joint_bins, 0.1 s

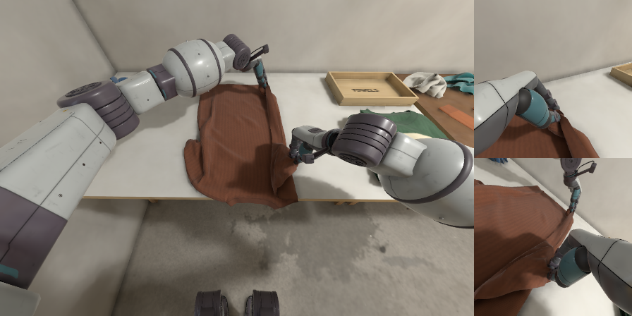R joints 62 62 -40 141 37 -81 53, 559 -203 31, 3 0 -100, 98 18 3, 0, tips 20 45 153, 30 62 155, 8 61 154. L joints 107 17 -78 67 58 -45 60, 977 -125 62, 3 -47 -88, -100 7 -7, 0, tips 23 -45 154, 31 -64 155, 5 -61 154. Torso joints 354. Base. Head 0 55. Camera 232 0 492, 57 0 -82, 0 -100 0

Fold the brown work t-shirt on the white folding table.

131 127 129 128 133 127 124 0 128 128 128 128 128 128 128 128 128 128 128 128 128 128 128 128 0 128 128 128 128 128 128 128 128 128 128 128 128 128 128 128
